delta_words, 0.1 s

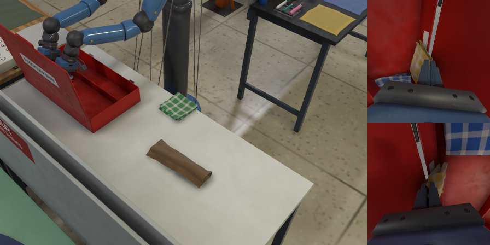R -606 1166 1413, -15 85 -50, 59 48 65, 9. L -529 1159 1346, -40 87 -28, -60 -48 -64, 4. Base. Camera 1305, 2 72 69, 100 -3 0

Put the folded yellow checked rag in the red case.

R down 2 close 3 L down 2 away 1 tipaway 0 close 4 B500500500
